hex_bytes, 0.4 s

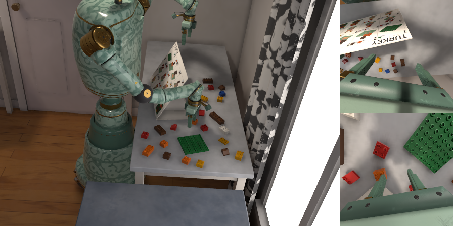R 205 1222 1567, 1 100 0, -38 1 -92, 58. L 166 955 2006, -1 100 0, 32 0 95, 110. Base. Camera 1265, 4 60 80, 100 -7 0

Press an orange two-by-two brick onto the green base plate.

7EE6177FE7F580D850788800800800800800800000800800800
